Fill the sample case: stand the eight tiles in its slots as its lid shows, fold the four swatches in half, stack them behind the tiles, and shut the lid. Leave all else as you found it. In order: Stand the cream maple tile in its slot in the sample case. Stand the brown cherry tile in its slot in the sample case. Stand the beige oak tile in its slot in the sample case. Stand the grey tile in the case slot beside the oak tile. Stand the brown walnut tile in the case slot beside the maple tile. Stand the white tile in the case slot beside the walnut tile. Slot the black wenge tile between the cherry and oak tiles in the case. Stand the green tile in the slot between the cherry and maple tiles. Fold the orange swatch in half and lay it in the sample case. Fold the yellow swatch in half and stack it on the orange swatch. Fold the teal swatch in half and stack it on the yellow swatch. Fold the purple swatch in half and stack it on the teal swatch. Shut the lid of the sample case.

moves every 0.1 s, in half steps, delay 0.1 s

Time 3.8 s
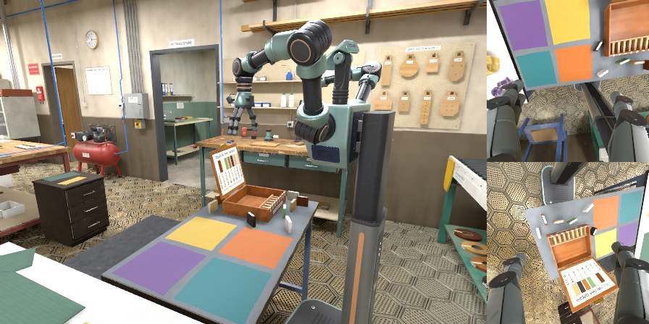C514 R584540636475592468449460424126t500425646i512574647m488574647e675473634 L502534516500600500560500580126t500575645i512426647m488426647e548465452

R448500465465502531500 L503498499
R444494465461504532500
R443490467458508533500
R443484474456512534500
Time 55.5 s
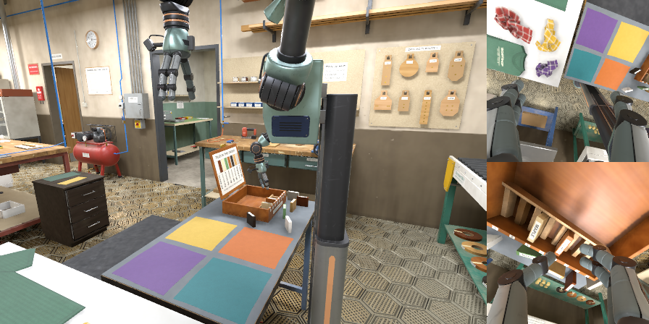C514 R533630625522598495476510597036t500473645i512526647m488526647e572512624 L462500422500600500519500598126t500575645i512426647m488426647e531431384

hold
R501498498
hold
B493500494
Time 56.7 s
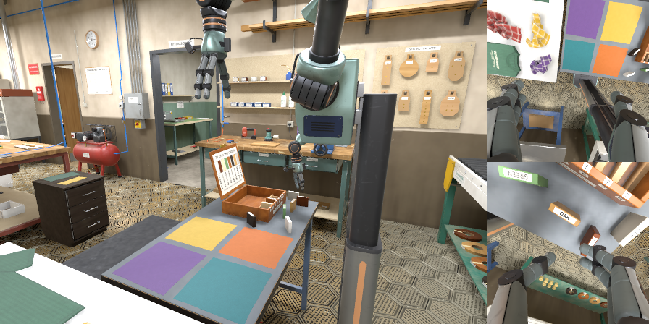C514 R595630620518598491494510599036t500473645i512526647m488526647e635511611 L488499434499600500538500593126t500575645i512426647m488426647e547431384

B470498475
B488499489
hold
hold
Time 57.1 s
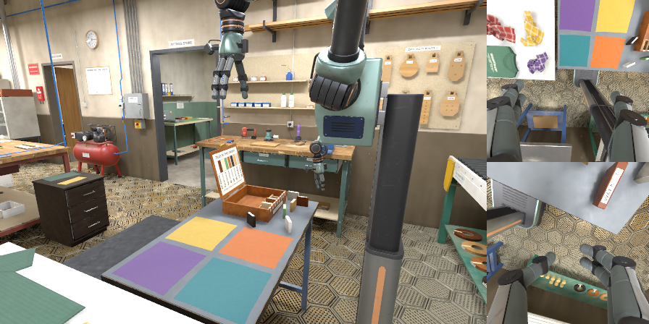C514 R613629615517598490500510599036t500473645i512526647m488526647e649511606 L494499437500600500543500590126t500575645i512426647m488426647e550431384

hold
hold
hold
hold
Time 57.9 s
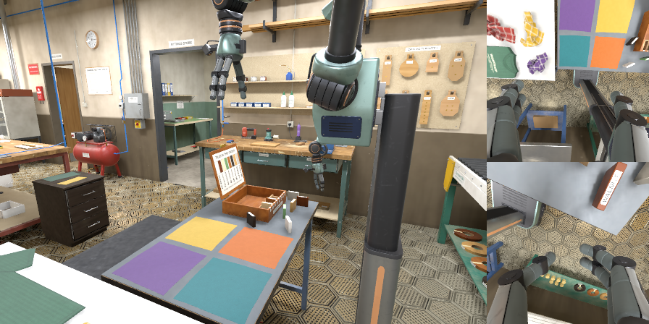C514 R611629616518598490500510599036t500473645i512526647m488526647e649511606 L493500437500600500543500590126t500575645i512426647m488426647e550431384

R485502500499486502500i500501500
R471508499500474506500
R461510498499468508500
R460510500502466507500
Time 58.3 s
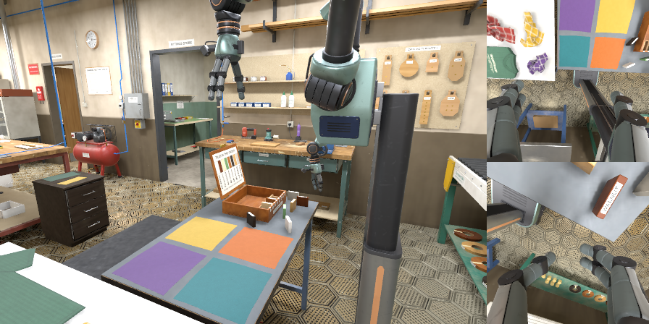C514 R607631616516598491488511599036t500473645i512526647m488526647e653521600 L492500438500600500543500590126t500575645i512426647m488426647e550431384

R460510500502466507500
R458510499500466506500
R458510501500468506500
R458510501500468506500
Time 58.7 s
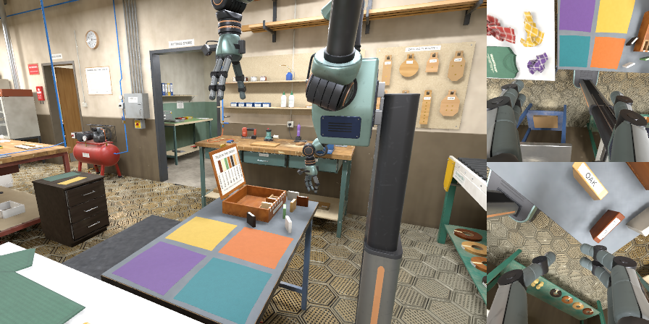C514 R598633617514599495464510593036t500473645i512527647m488526647e652534594 L492500437500600500543500590126t500575645i512426647m488426647e550431384

R462510501500466506500
R462510501499466508500
R462510501501468509500
R462510501502468507500
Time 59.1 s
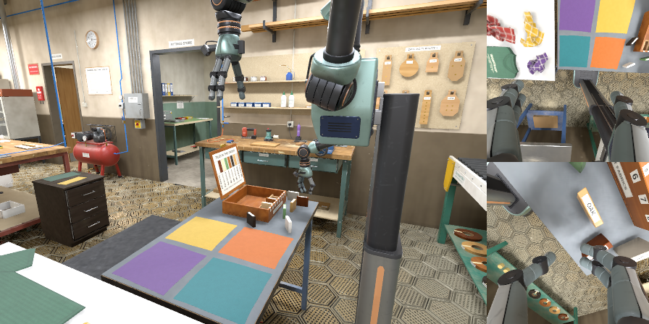C514 R590635617509600497443507582036t500473645i512527647m488526647e649543589 L492500437500600500543500590126t500575645i512426647m488426647e550431384

R460510500500468506500
R460510502500468506500
R460510502500466506500
R462510501500466506500
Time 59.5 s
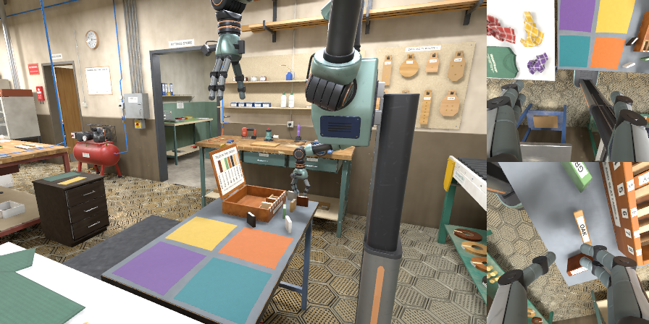C514 R581638618505600499426504567036t500473645i512527647m488526647e644551585 L492500437500600500543500590126t500575645i512426647m488426647e550431384

R462510501501466509500
R464510501501470509500
R477506501501480504500
hold
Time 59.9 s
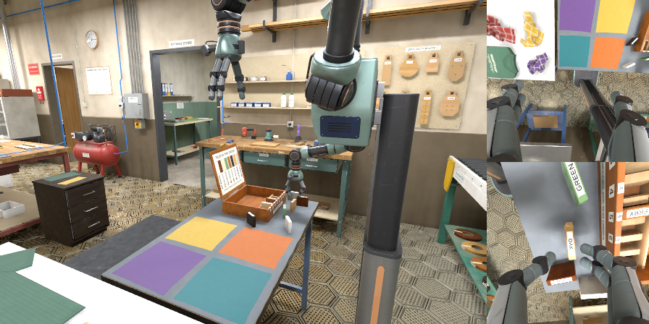C514 R573640618500600500412500548036t500473645i512527647m488526647e639556582 L492500437500600500543500590126t500575645i512426647m488426647e550431384

hold
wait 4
R503498499
hold
hold
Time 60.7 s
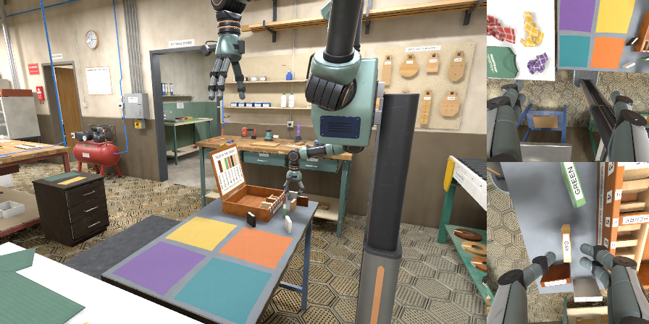C514 R573640618500600500412500547036t500473645i512527647m488526647e639556582 L492500437500600500543500590126t500575645i512426647m488426647e550431384

hold
R503510499
R503522499
R503528499
R503526499
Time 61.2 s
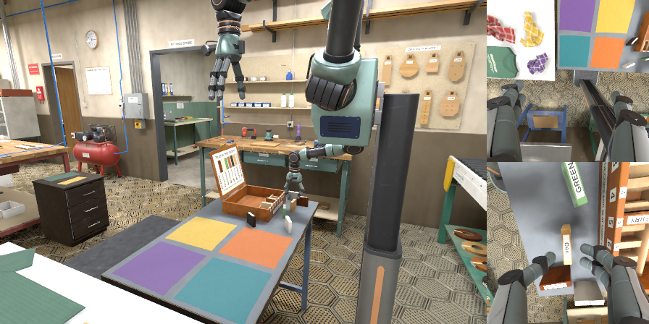C514 R573644618500600500412500547036t500473645i512527647m488526647e637558580 L492500437500600500543500590126t500575645i512426647m488426647e550431384

R503524499
R501522498
R501524496
R501520498
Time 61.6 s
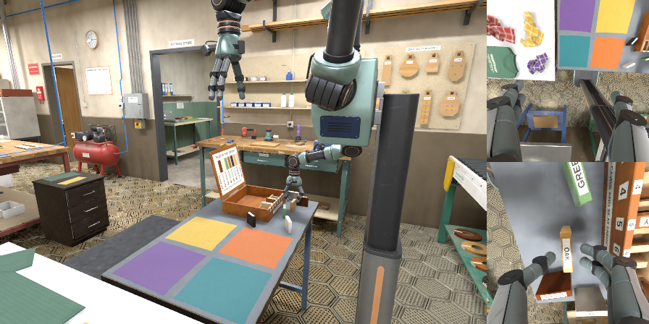C514 R573650618500600500412500547036t500473645i512527647m488526647e635561578 L492500437500600500543500590126t500575645i512426647m488426647e550431384

R503512499
hold
hold
Rt500504500i500496500m500495500
Rt500505500i500495500m500494500
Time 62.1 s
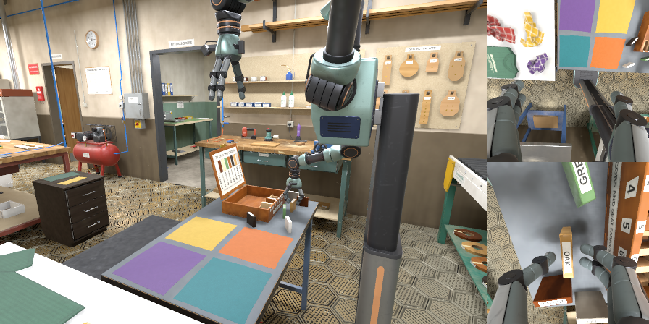C514 R573651618500600500412500547036t500473645i512527647m488526647e634562577 L492500437500600500543500590126t500575645i512426647m488426647e550431384

Rt500505500i500495500
Rt500505500i500495500m500494500
Rt500505500i500495500m500494500
Rt500505500i500495500m500494500
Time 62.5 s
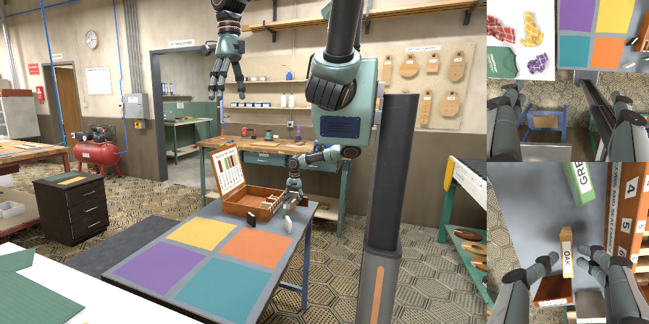C514 R574651618500600500412500547023t500479645i512521647m488519647e634562577 L492500437500600500543500590126t500575645i512426647m488426647e550431384

Rt500505500i500495500m500494500
Rt500505500i500495500m500494500
Rt500505500i500495500m500497500
Rt500499500i500495500m500499499
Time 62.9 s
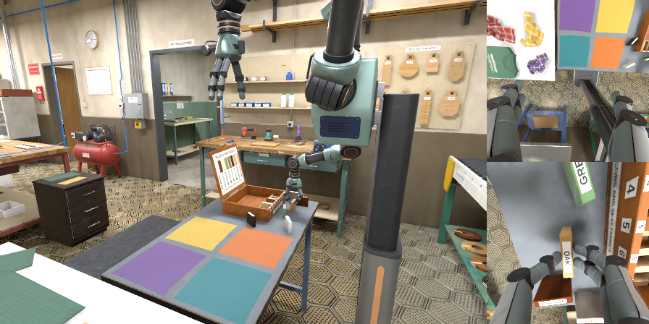C514 R574651618500600500412500547013t500484646i512515647m488514648e634562577 L492500437500600500543500590126t500575645i512426647m488426647e550431384

R501500498t500502500i500499500m500496499
Rt500508497i500496498m500492497
Rt500515494i500492496m500488496
Rt500518492i500488495m500486494
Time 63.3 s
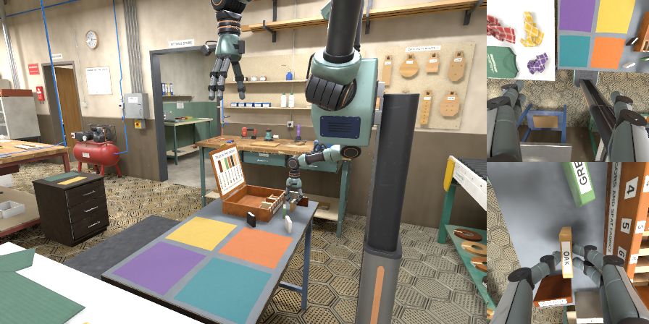C514 R573651618500600500412500547012t500484646i512514647m488513647e634562577 L492500437500600500543500590126t500575645i512426647m488426647e550431384

Rm500486494
Rm500485494
hold
Rm500486494
hold
R503496499
R502482501500498500500
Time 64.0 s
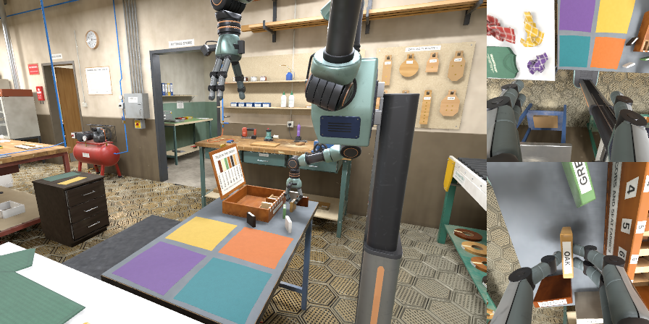C514 R573651618500600500412500547010t500485645i512513646m488513647e634562577 L492500437500600500543500590126t500575645i512426647m488426647e550431384

R501466503500496500500
R499454504500488500500
R498448506500480500500
R497444510500472500500
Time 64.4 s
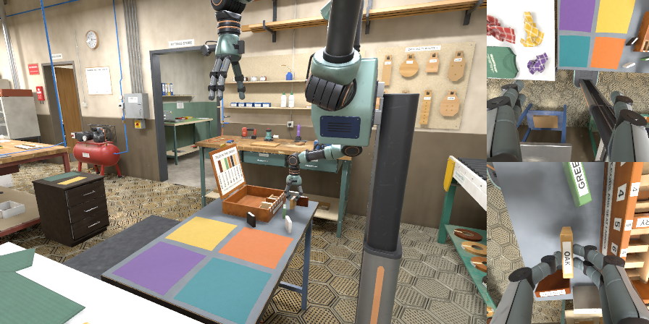C514 R573645619500600500409500542010t500485645i512513646m488513647e637558581 L492500437500600500543500590126t500575645i512426647m488426647e550431384

R496442513500466500500
R496442513500462500500
R493446515500462500500
R489458515499464502500
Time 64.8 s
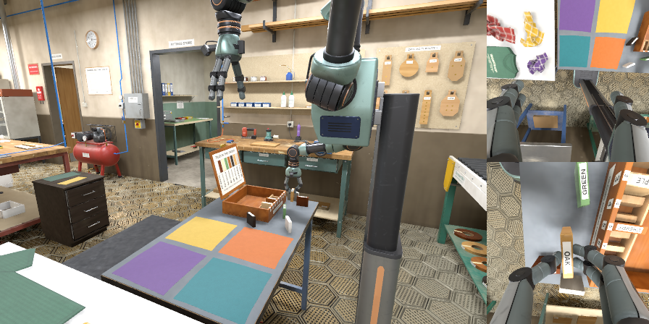C514 R572633622500600500402500519010t500485645i512513646m488513647e640551587 L492500437500600500543500590126t500575645i512426647m488426647e550431384

R482470515499464502500
R481484515498462499500
R479494514498464499500
R476498515500462500500
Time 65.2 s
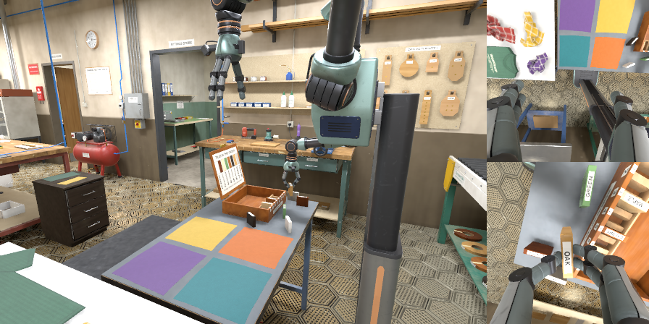C514 R568628625500600500400500492010t500485645i512513646m488513647e636552589 L492500437500600500543500590126t500575645i512426647m488426647e550431384

R478498516502464501500
R477498518502464501500
R478498516500464500500
R478498516500464500500
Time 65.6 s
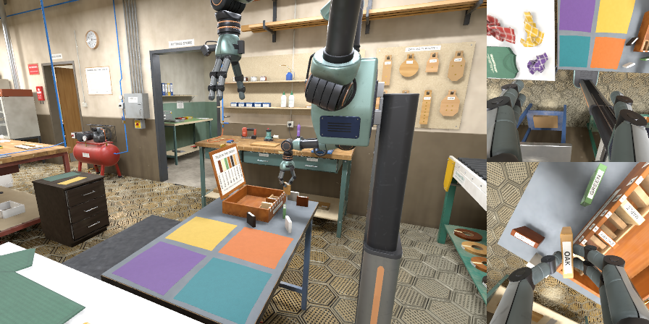C514 R563628629500600500406500467010t500485645i512513646m488513647e629555589 L492500437500600500543500590126t500575645i512426647m488426647e550431384

R477498514500462500500
R478498516502464501500
R476498515502464501500
R476498515499462502500
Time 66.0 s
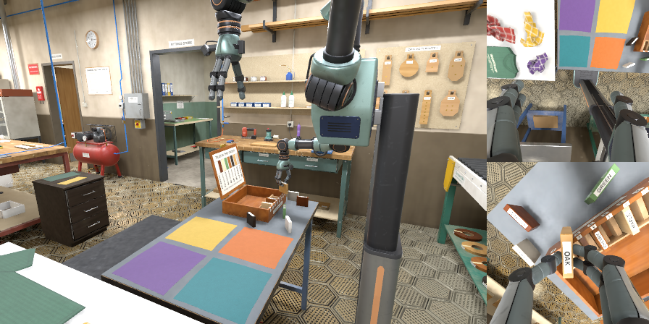C514 R558628632500600500418500443010t500485645i512513646m488513647e623557589 L492500437500600500543500590126t500575645i512426647m488426647e550431384

R478498516500462500500
R478498516500462500500
R478498516502464501500
R476498515502464501500
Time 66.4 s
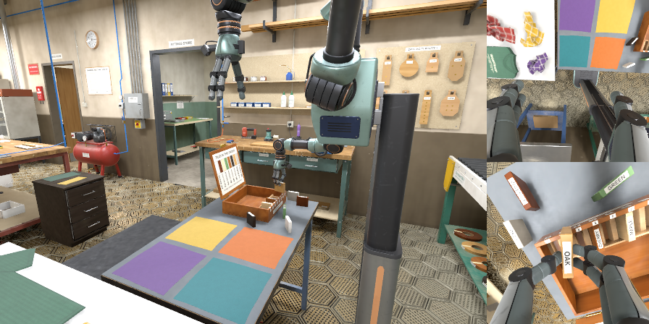C514 R553628636500600499436499423010t500485645i512513646m488513647e615558589 L492500437500600500543500590126t500575645i512426647m488426647e550431384

R478500516500466500500
R483504514500472500500
R487512508499478502500
R492524504502486501500
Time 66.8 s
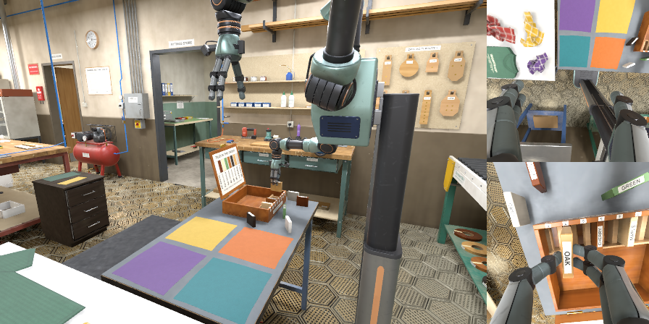C514 R549630639500600499455499411010t500485645i512513646m488513647e609558589 L492500437500600500543500590126t500575645i512426647m488426647e550431384

R497530501
R501534498
R503532499
R503522499
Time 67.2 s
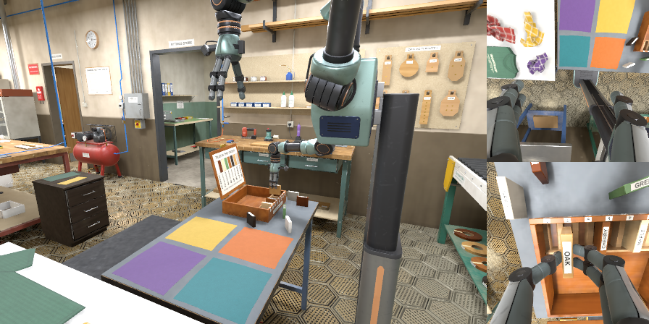C514 R548636640500600500459500409010t500485645i512513646m488513647e605560587 L492500437500600500543500590126t500575645i512426647m488426647e551431384

hold
hold
hold
R506498494498500499500
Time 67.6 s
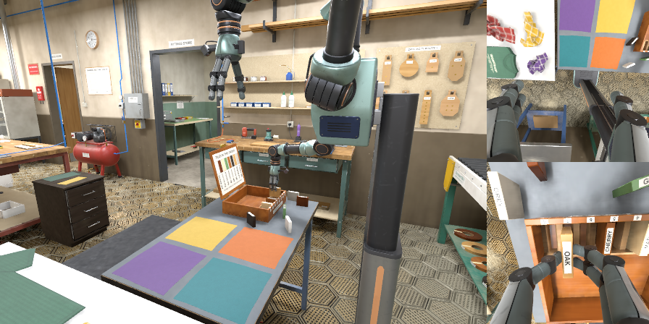C514 R548638640500600500458500409010t500485645i512513646m488513647e605560587 L492500437500600500543500590126t500575645i512426647m488426647e550431383

R509500490
R509502492
R508504494
R505506497
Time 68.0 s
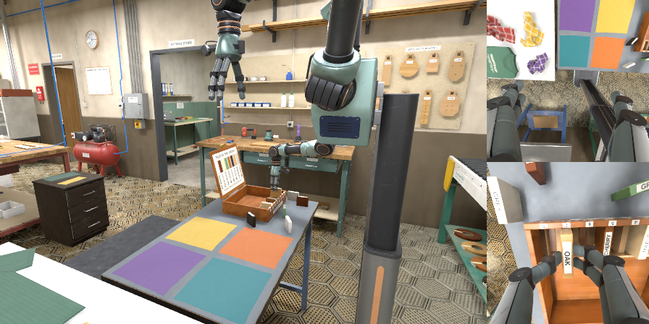C514 R549639639500600499459499409010t500485645i512513646m488513647e606560587 L492500437500600500543500590126t500575645i512426647m488426647e550431384

R503508497
R501512498
R501514498
R503514499
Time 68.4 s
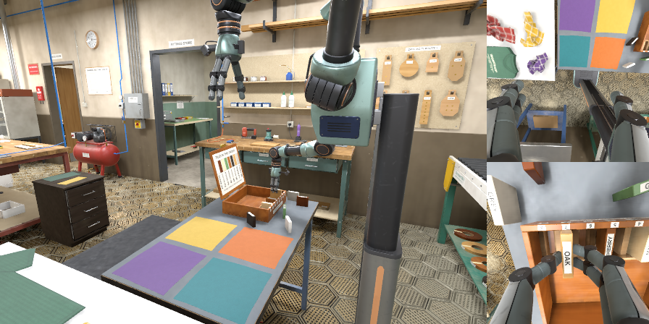C514 R549642638500600499459499409010t500485645i512513646m488513647e605560586 L492500437500600500543500590126t500575645i512426647m488426647e550431384

R503514499
R503516499
R501516498
R501518496
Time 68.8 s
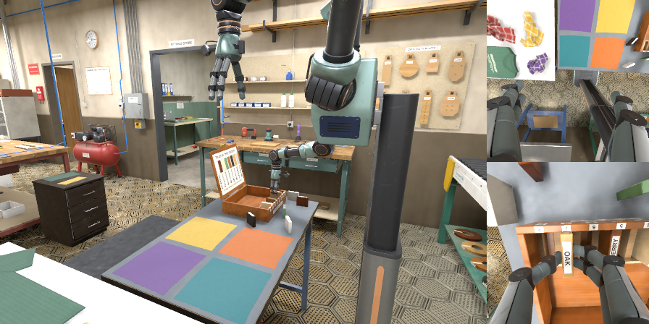C514 R550645638500600499459499409010t500485645i512513646m488513647e603561586 L492500437500600500543500590126t500575645i512426647m488426647e551431384

R503518499
R503514499i500488495m500487495
R503508499
R503504499
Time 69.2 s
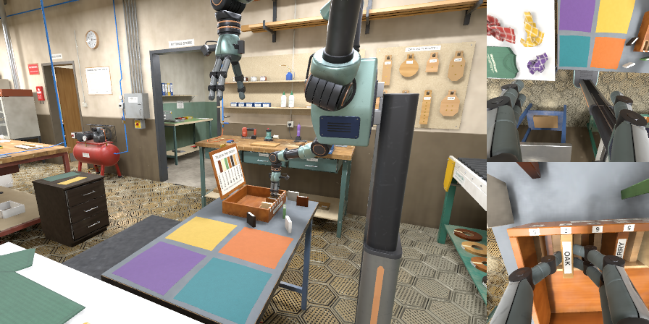C514 R550649638500600499458499409010t500485645i512513646m488513647e601561585 L492500437500600500543500590126t500575645i512426647m488426647e550431383

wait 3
Rt500509497i500494498m500493498
Rt500501500i500499500m500499500
Rt500498500i500502500m500501500
Rt500497500i500503500m500503500
Rt500497499i500504499m500504499
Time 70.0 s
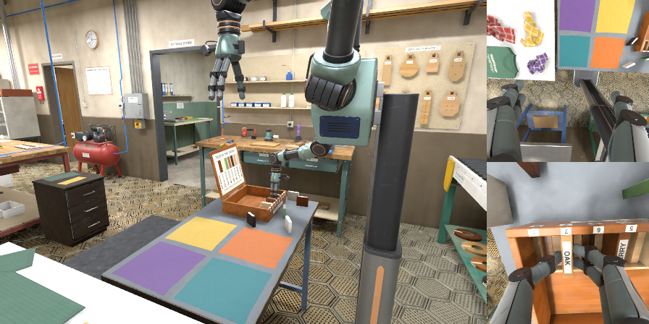C514 R550649638500600499458499409014t500483646i512515647m488514648e600561585 L492500437500600500543500590126t500575645i512426647m488426647e550431383

Rt500497500i500504500
Rt500498500i500502500m500504500
Ri500501500m500503500
Ri500501500
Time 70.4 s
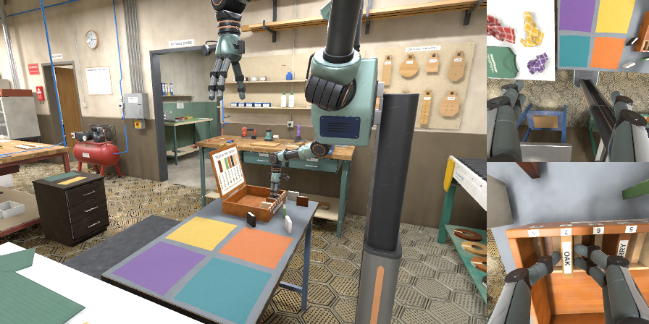C514 R550649638500600499458499409021t500480646i512518646m488519647e600561585 L492500437500600500543500590126t500575645i512426647m488426647e550431384

hold
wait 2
R501486498
R501472498t500496500i500504500m500503500
R504464499t500492500i500507500m500507500
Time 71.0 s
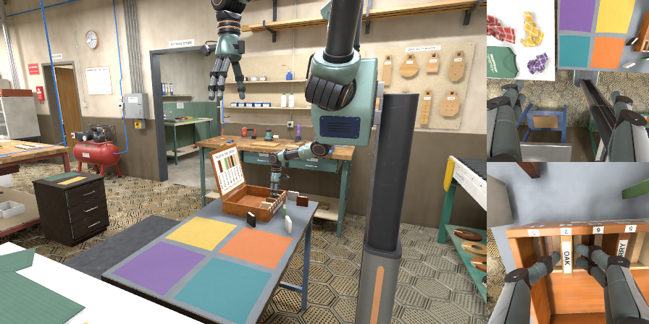C514 R549648638500600499459499409022t500480646i512519646m488520647e602561585 L492500437500600500543500590126t500575645i512426647m488426647e550431384

R508460502i500507500
R515462507
R525466512
R541476523500502500500
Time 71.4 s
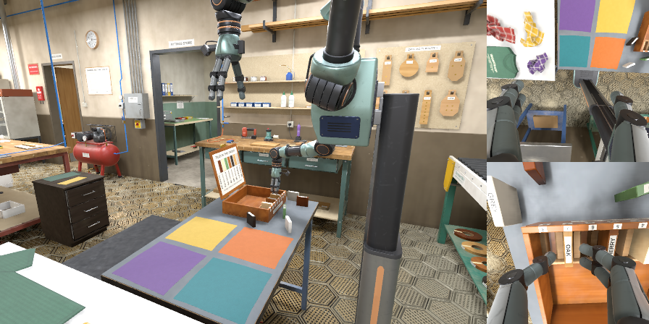C514 R552640639500600499458499409036t500472646i512526646m488526647e608560587 L492500437500600500543500590126t500575645i512426647m488426647e550431384

R553484532500504500500
R562490536500504500500
R569496539500504500500
R571500540502504501500
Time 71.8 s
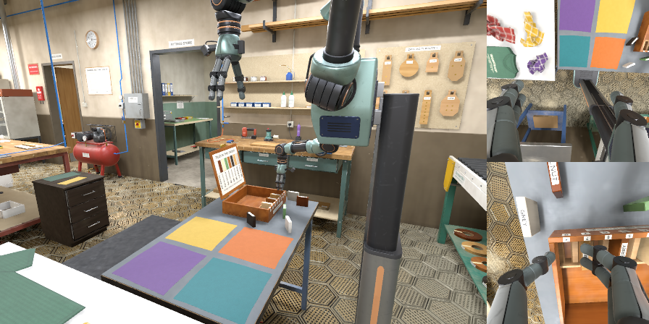C514 R562637646500600499456499410037t500472646i512526646m488526647e616555592 L492500437500600500543500590126t500575645i512426647m488426647e550431384

R572504538502504501500
R571510535
R567514532500502500500
R542510520500502500500
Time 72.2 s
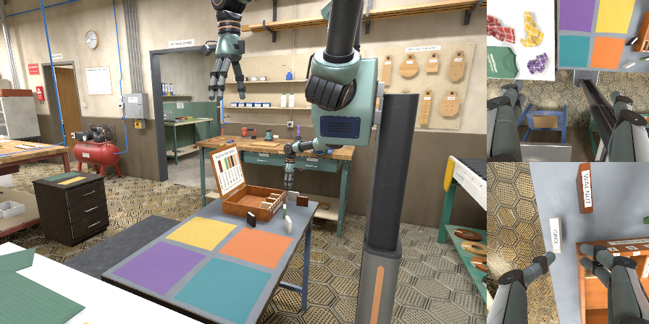C514 R577639654500600500454500411037t500472646i512526646m488526647e621551595 L492500437500600500543500590126t500575645i512426647m488426647e550431384

R515504505
R503498499
hold
hold
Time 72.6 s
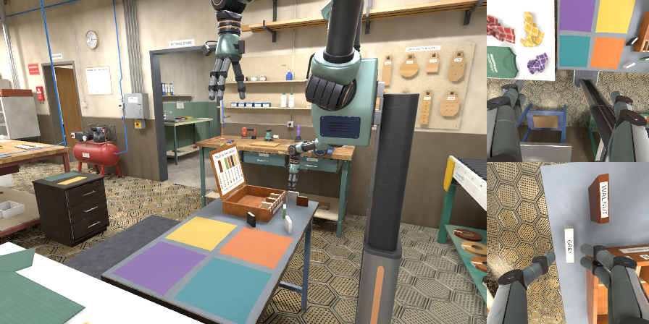C514 R580640656500600500454500411037t500472646i512526646m488526647e622551595 L492500438500600500543500590126t500575645i512426647m488426647e550431384

hold
R501510498
R498522499
R497526497
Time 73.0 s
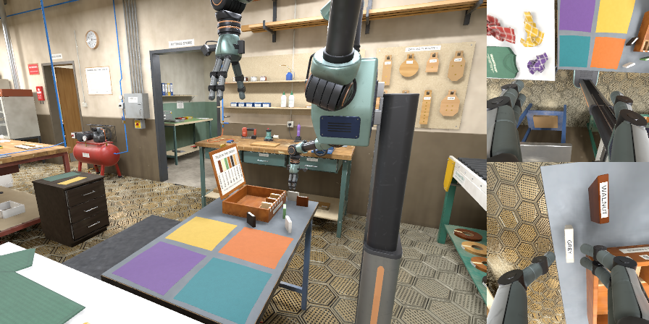C514 R580642656500600500454500411037t500472646i512526646m488526647e620552595 L493500437500600500543500590126t500575645i512426647m488426647e550431384

R498524499
R501524498
R499522497
R501520498
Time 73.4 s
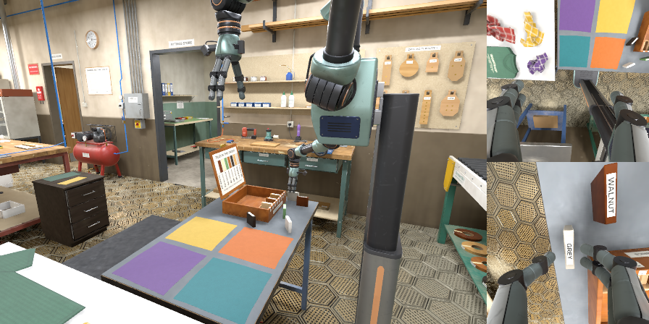C514 R580648656500600500454500411037t500472646i512526646m488526647e615553594 L492500438500600500543500590126t500575645i512426647m488426647e550431384

R501518498
R501512496
hold
R503498499
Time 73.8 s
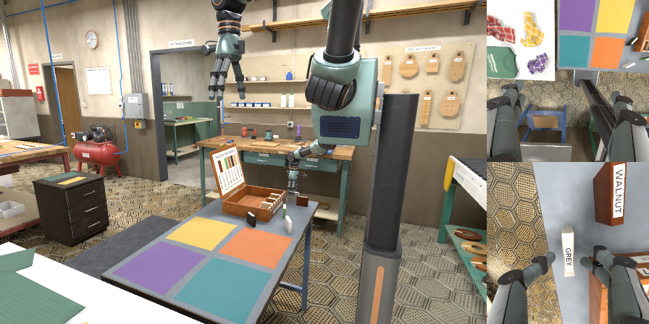C514 R580651656500600500454500411037t500472646i512526646m488526647e612554594 L492500438500600500543500590126t500575645i512426647m488426647e550431384

hold
Rt500505500i500496500m500495500
Rt500506500i500495500m500494500
hold
Rt500506500i500495500m500494500
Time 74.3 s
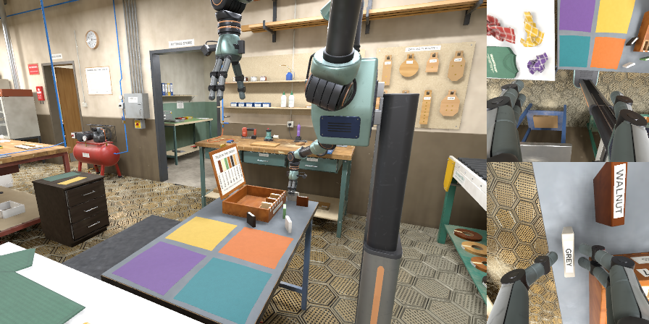C514 R580651656500600500454500411028t500477646i512523646m488522647e612554594 L492500438500600500543500590126t500575645i512426647m488426647e550431384

Rt500506500i500495500m500494500
Rt500506500i500495500m500494500
Rt500506500i500495500m500494500
Rt500506500i500495500m500494500
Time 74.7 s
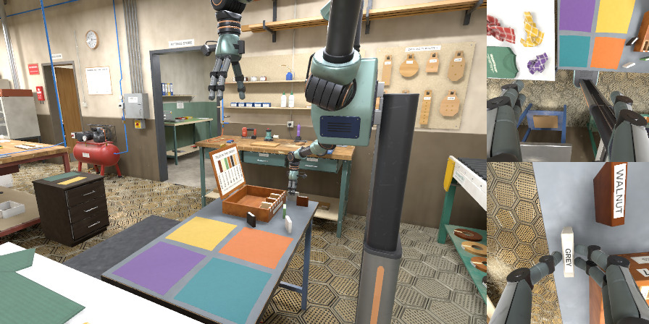C514 R580651656500600500454500411015t500484646i512517646m488516647e612554594 L492500438500600500543500590126t500575645i512426647m488426647e550431384

Rt500503500i500495500m500499500
Rt500500499i500498500m500499499
Rt500507497i500496498m500493497
Rt500514494i500492497m500488496
Rt500518492i500489495m500486495
